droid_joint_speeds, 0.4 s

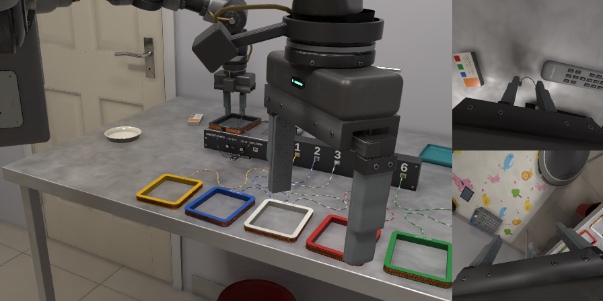R joints -1 117 4 127 -74 23 132, 340 -486 261, 0 0 -100, 0 100 0, 110. L joints 93 33 -116 57 -68 10 -19, 654 435 43, 5 5 -100, 69 -72 0, 35. Torso joints 798. Base. Camera 148 -772 444, 34 86 -37, 93 -37 1

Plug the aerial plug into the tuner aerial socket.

[0.00, 0.00, 0.00, 0.00, 0.00, 0.00, 0.00, 0.00, -0.02, 0.04, 0.00, 0.06, 0.05, -0.04, -0.03, 0.86, 0.000, 0.000, 0.000, 0.000]
